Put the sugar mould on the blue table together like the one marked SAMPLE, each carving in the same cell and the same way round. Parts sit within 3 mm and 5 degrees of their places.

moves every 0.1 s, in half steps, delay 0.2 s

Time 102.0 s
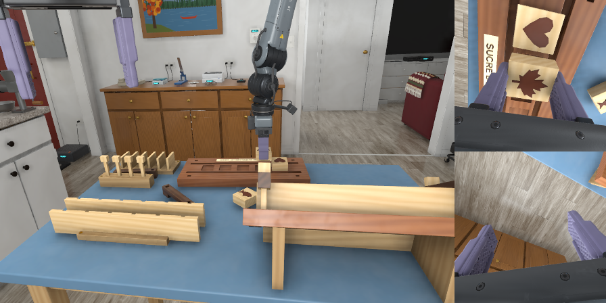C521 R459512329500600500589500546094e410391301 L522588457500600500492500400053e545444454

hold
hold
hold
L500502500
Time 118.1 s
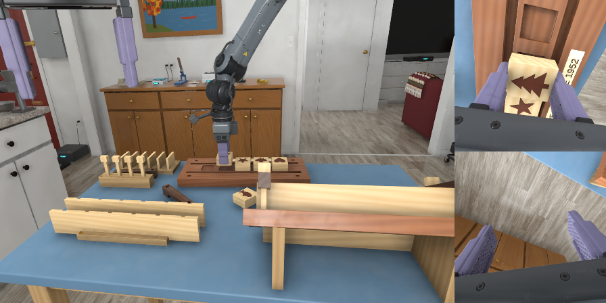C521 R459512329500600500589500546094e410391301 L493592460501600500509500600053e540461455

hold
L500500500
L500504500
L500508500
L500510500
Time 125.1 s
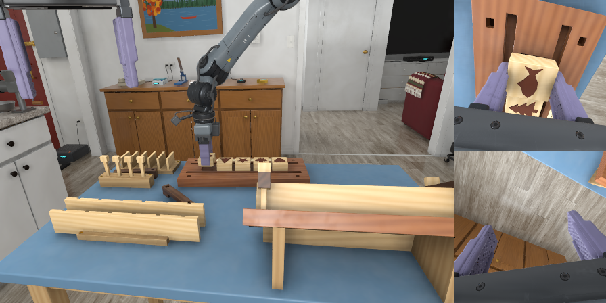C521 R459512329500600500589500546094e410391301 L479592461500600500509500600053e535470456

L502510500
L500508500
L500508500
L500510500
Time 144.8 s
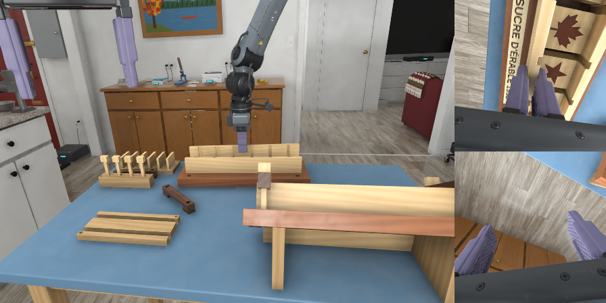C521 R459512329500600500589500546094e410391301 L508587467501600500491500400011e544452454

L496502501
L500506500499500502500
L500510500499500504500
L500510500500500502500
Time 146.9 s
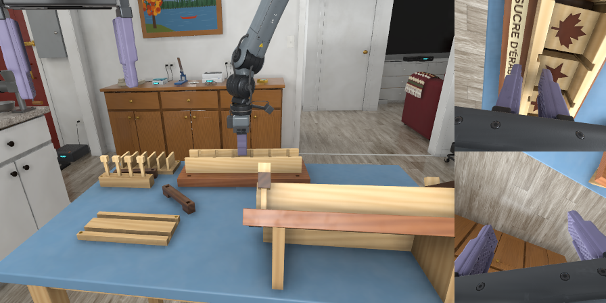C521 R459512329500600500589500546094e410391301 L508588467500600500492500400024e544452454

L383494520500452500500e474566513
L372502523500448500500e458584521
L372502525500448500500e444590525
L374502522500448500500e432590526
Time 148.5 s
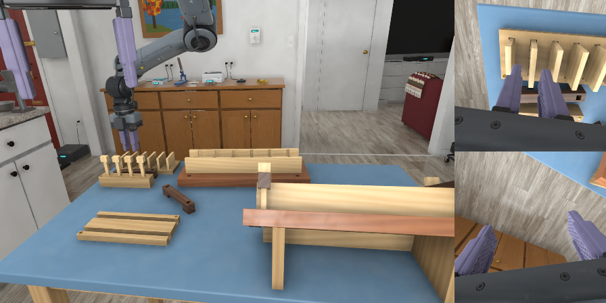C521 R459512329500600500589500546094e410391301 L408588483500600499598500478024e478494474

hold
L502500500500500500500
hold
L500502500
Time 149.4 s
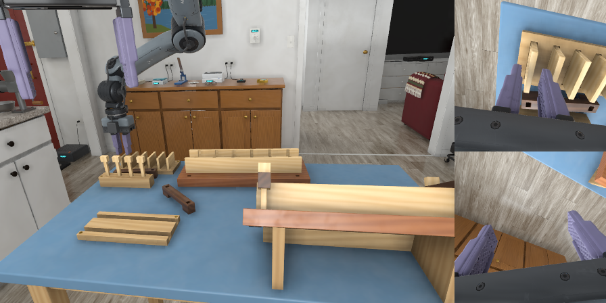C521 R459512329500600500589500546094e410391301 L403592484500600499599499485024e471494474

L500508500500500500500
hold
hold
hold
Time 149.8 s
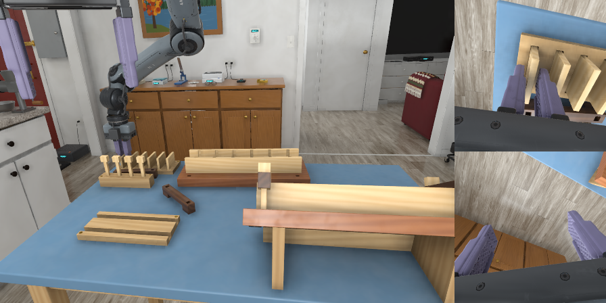C521 R459512329500600500589500546094e410391301 L403597484500600499599500485010e470496472

hold
hold
L500484500
L502462501
L510432499
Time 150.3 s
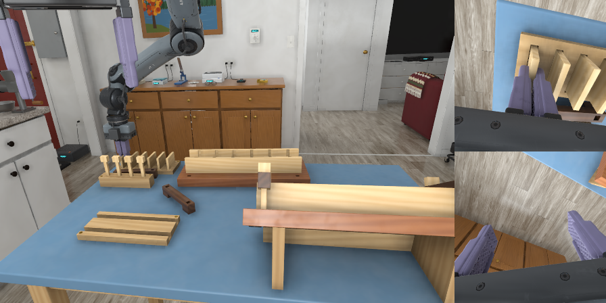C521 R459512329500600500589500546094e410391301 L403597483500600499599500485007e470496472

L524414496
L561428488e568460530
L600454478e598448526
L625474472498498499500e616454503
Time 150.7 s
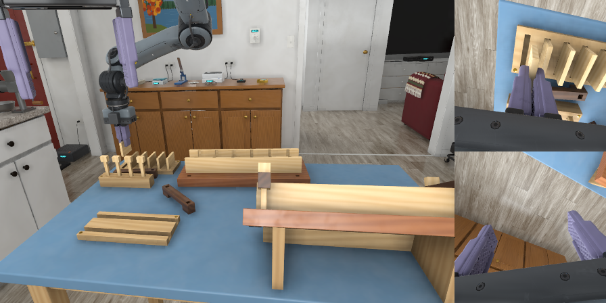C521 R459512329500600500589500547094e410391301 L407581483499600500599501485007e476492475

L626482470
L624486470500498500500
L625486472500498500500
L625486472
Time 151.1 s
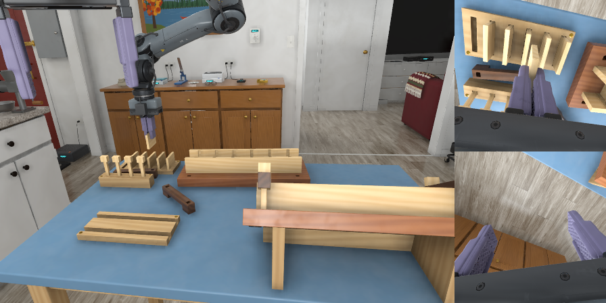C521 R459512329500600500589500546094e410391301 L434575477500600499599500486007e500482477

L625486472500498500500
L625490472
L625496472
L625500472500498500500
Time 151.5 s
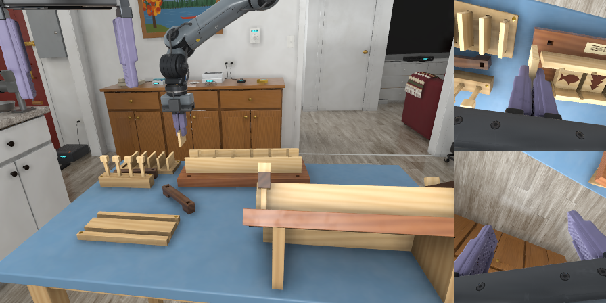C521 R459512329500600500589500547094e410391301 L462572472500600500599500488007e524468470

L625500472
L625498472
L625498472
L625500474500498502500
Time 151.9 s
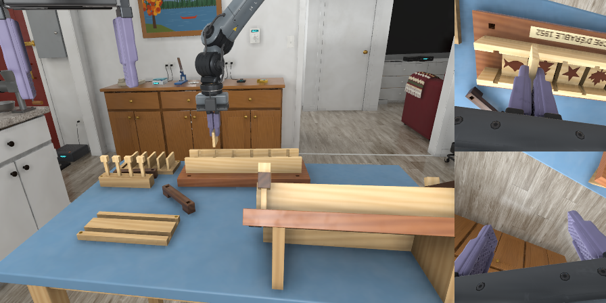C521 R459512329500600500589500546094e410391301 L489572466500600500599500489007e540450460

L625500474
L625498472500498500500
L623500472
L617502474
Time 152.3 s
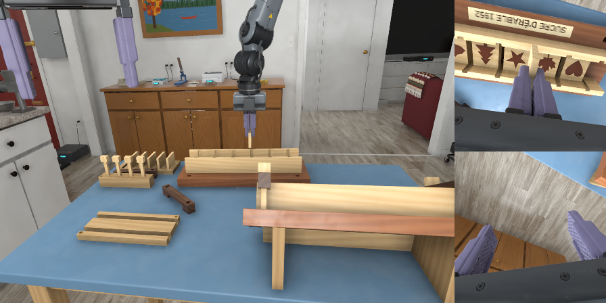C521 R459512329500600500589500547094e410391301 L517572461500600500599500490007e546434453

L603504476502498500500
L568514484
L531524494
L510520498
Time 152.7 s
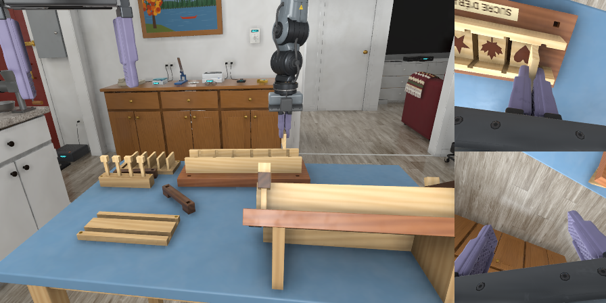C521 R459512329500600500589500546094e410391301 L542573456500600500600500491007e547427451

hold
hold
hold
hold
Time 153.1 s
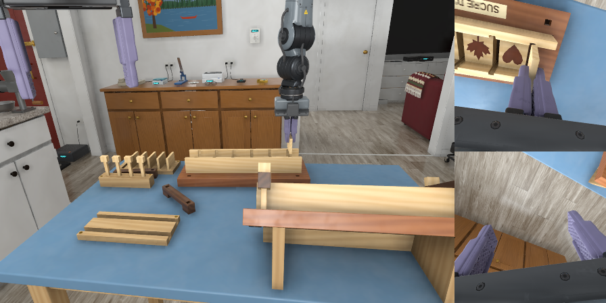C521 R459512329500600500589500546094e410391301 L544576455500600500600500491007e547430452

hold
L498502500
L498508499498500500500
L500510498
L500510498
L500510498
L500510500
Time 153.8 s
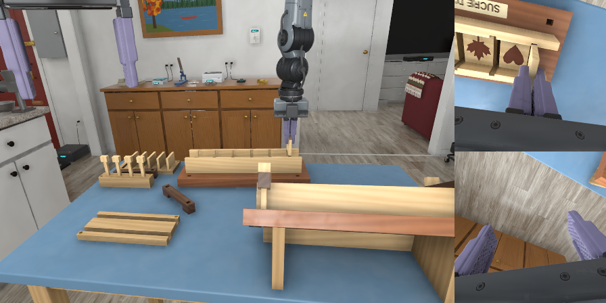C521 R459512329500600500589500546094e410391301 L544577455500600500600500491007e547432452

hold
hold
hold
L500510500
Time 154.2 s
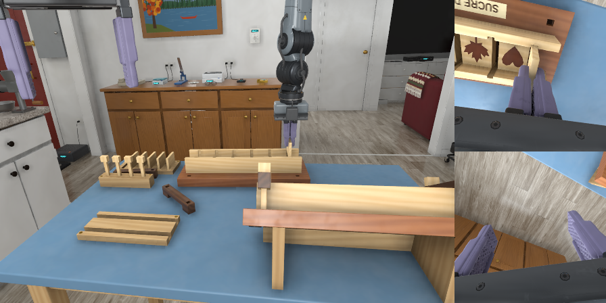C521 R459512329500600500589500546094e410391301 L544579455500600500600500491007e547433452

L500524500
L500538498
L500548498
L500542500
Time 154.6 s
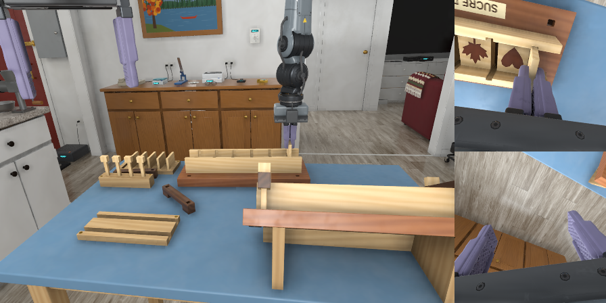C521 R459512329500600500589500546094e410391301 L544581455500600499600500491007e546436453

L500528500500500500513
L500512500
hold
hold
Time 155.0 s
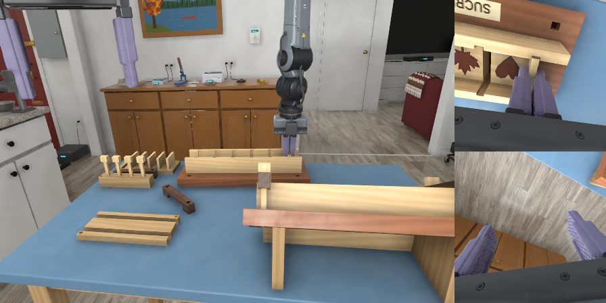C521 R459512329500600500589500546094e410391301 L544590455500600500600500491007e545444454

hold
hold
L500484500
L498466500500500500504
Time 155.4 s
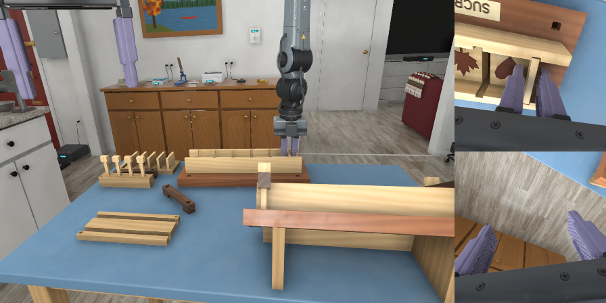C521 R459512329500600500589500546094e410391301 L543590455500600500600500491020e545445454

L491440504
L471426507
L432452517
L393488525500502500500
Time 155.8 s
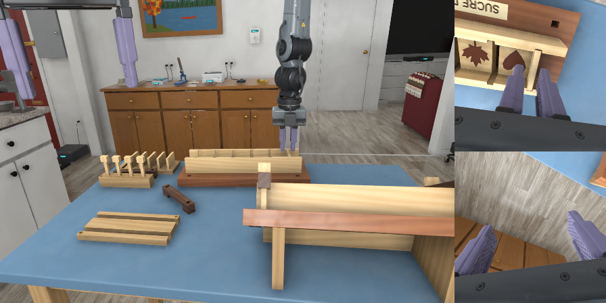C521 R459512329500600500589500546094e410391301 L542581455500600500600500491021e546437453

L372506531
L374506532500502500500
L376506532
L376506532500502500500
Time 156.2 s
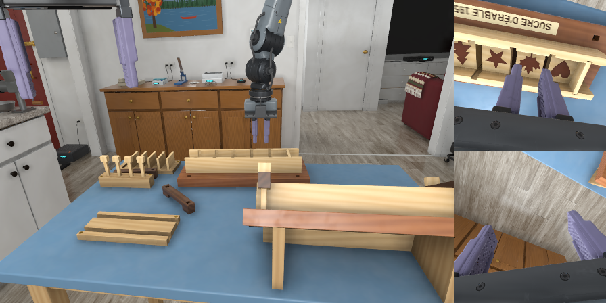C521 R459512329500600500589500546094e410391301 L519577461500600500600500490024e546435453

L374506532500504500500
L374506530
L376508530e453582535
L376508532500502498500e443586535
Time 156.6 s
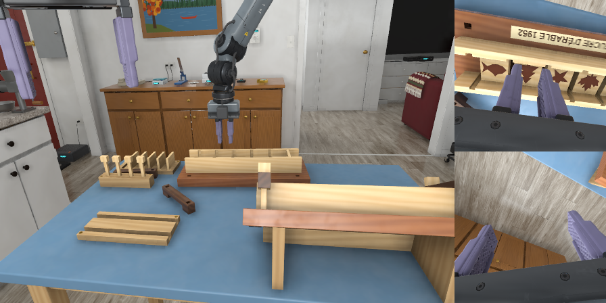C521 R459512329500600500589500546094e410391301 L491578467500600500599500488024e541449459

L376508530
L378510531500502500500
L390524528500502500500
L407536524500502500500
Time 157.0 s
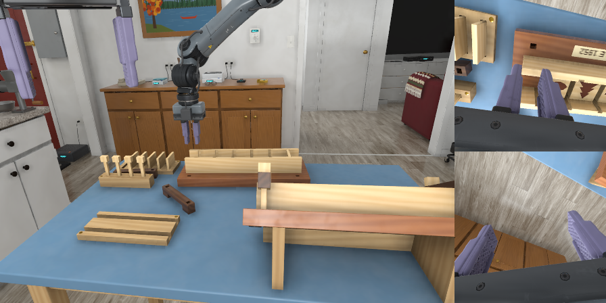C521 R459512329500600500589500546094e410391301 L463580473500600500599500487024e528467467

L438536514
L471530507
L490516502
L496504501
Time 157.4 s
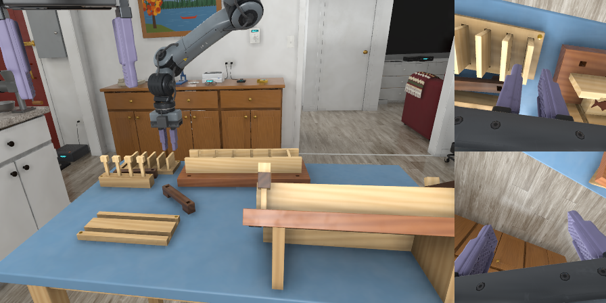C521 R459512329500600500589500546094e410391301 L446587477500600500599500486024e512480472

hold
hold
hold
L502516500498500500500
L502532500
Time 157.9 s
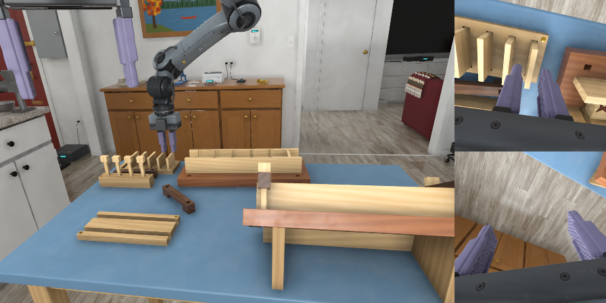C521 R459512329500600500589500546094e410391301 L445589477500600500599500486024e510481473

L500536498498500500500
L500532498500500500476
L500522498500500500500
hold
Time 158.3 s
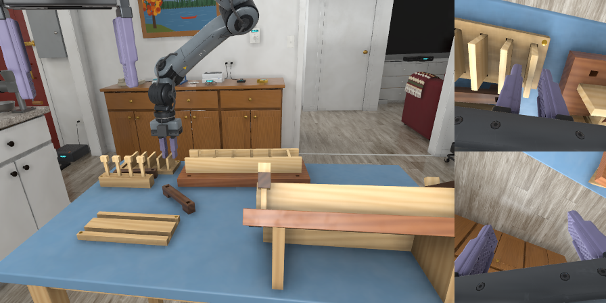C521 R459512329500600500589500546094e410391301 L445595477500600499599500486024e508483472

hold
L500500500
hold
hold
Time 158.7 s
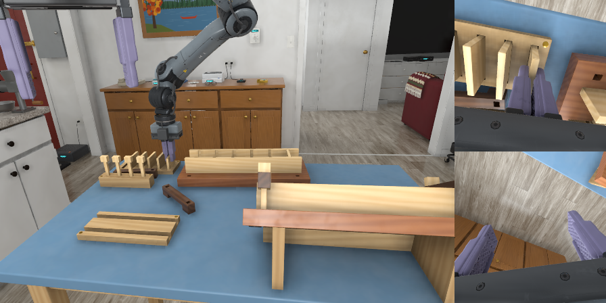C521 R459512329500600500589500546094e410391301 L445597477500600499599500486007e507484472

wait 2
L500484500
L504464499
L518436497e537470501
L539416490
L568414483
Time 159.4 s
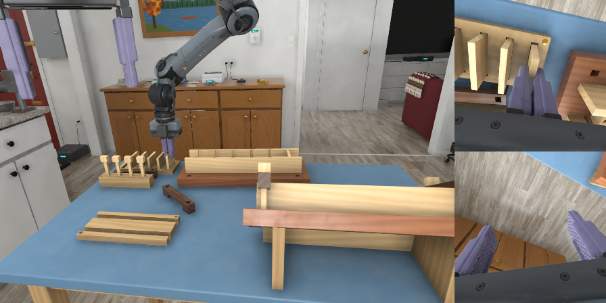C521 R459512329500600500589500546094e410391301 L445593477500600499599500486007e509483472

L589424477500498500500
L608450472
L620476467500498500500
L623492464500496500500
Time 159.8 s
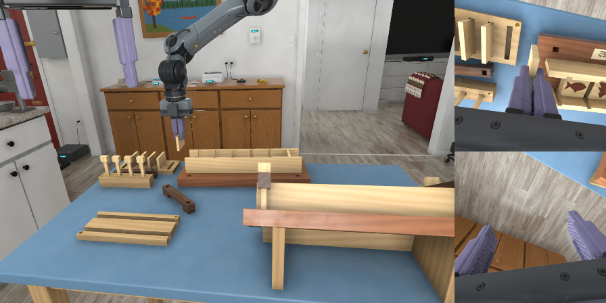C521 R459512329500600500589500546094e410391301 L459575474500600499599500486007e524469470

L623498466
L626500468500498500500
L625498466500498500500
L623498466500498500500
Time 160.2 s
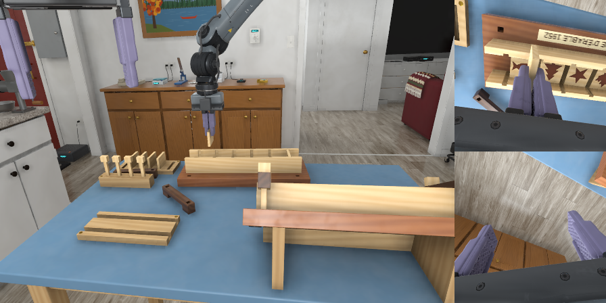C521 R459512329500600500589500546094e410391301 L486572467500600499599500488007e540450461

L622500469502498500500
L618502470502498500500
L604504471500498500500
L568514483500498500500
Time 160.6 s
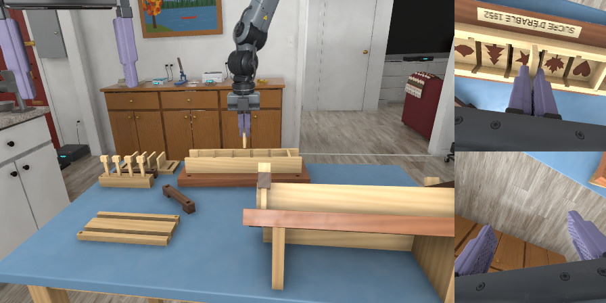C521 R459512329500600500589500546094e410391301 L513572461500600500599500490007e546434453

L531524492
L507518496
L503506497
hold
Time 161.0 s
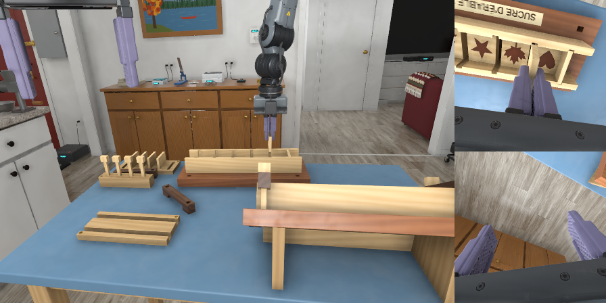C521 R459512329500600500589500547094e410391301 L529575457500600500600500491007e547431452

hold
hold
L498504500
L498510499
L500512498498500500500
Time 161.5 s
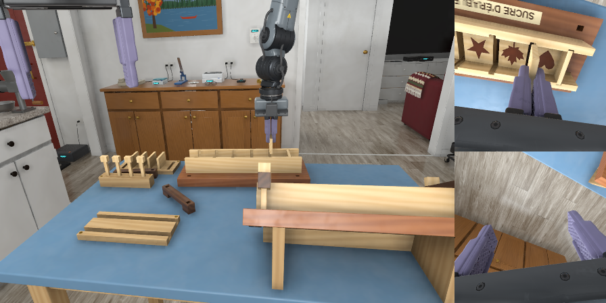C521 R459512329500600500589500546094e410391301 L529576456500600500600500491007e547432452

L500510500
L498510500
L498510499
hold
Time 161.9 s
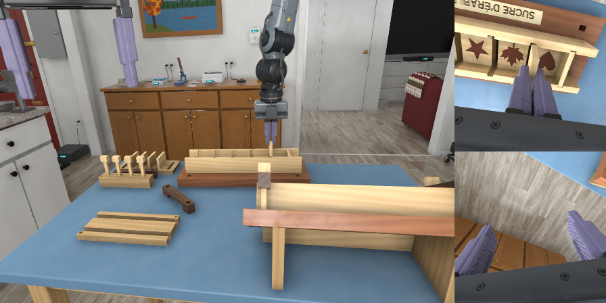C521 R459512329500600500589500546094e410391301 L529578456500600499600500491007e546434453

hold
hold
L502510500
L502522500
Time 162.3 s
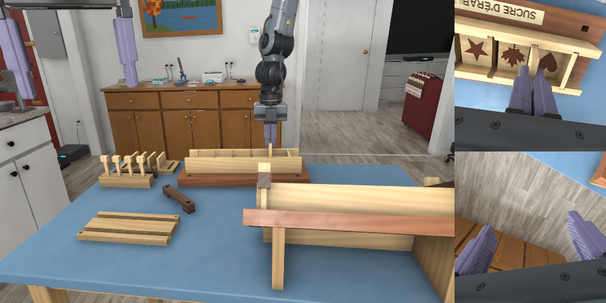C521 R459512329500600500589500546094e410391301 L529579456500600499600500491007e546435453

L500538500
L500548500
L500540498
L500526498500500500513
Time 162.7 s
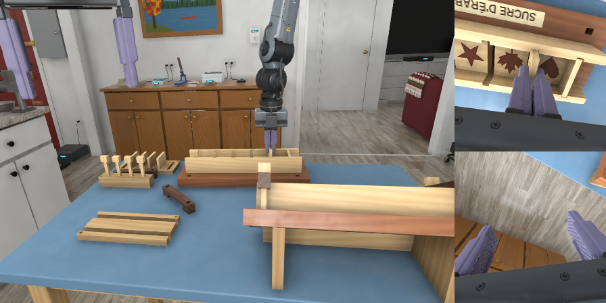C521 R459512329500600500589500546094e410391301 L529585456500600499600500491007e546440454

L500512500
L500504500
hold
hold
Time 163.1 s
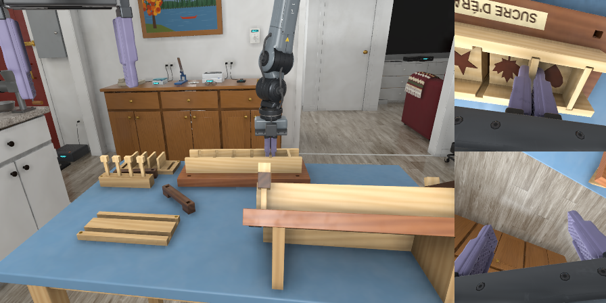C521 R459512329500600500589500546094e410391301 L529590456500600499600500491007e544446455

hold
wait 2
L500490500
L498474500500500500504
L499450502
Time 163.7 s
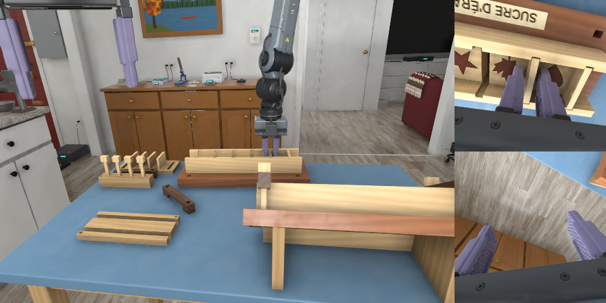C521 R459512329500600500589500546094e410391301 L529590456500600499600500491020e544446455

L487436505
L446454514
L401484525500502500500
L376500532
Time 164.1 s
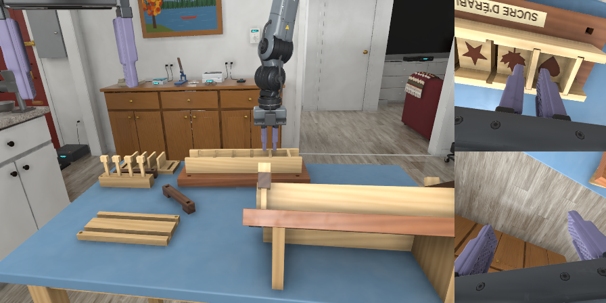C521 R459512329500600500589500546094e410391301 L528580457500600499600500491023e546437453

L377504534500502500500
L377506534
L372506533500502500500
L375506534502504500500
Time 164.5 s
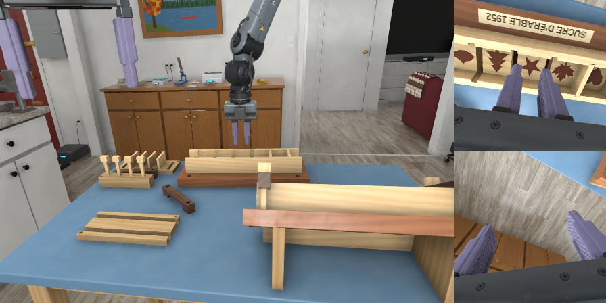C521 R459512329500600500589500546094e410391301 L504579462500600499599500490024e544444457

L377506534e447582534
L377506534500502500500
L376508532
L378514533500502500500
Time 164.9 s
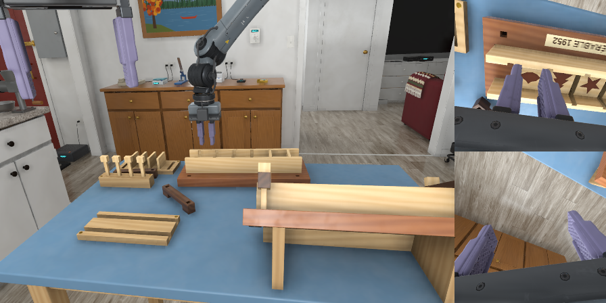C521 R459512329500600500589500546094e410391301 L476580469500600500599500488024e534461464

L386522529
L403526525500502500500
L423526522
L452522512
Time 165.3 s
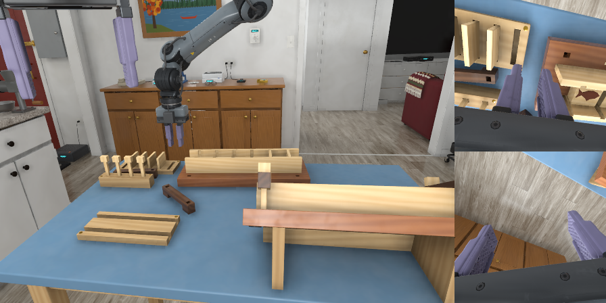C521 R459512329500600500589500546094e410391301 L449583476500600500599500487024e515477472

L473518507
L490510502
hold
hold
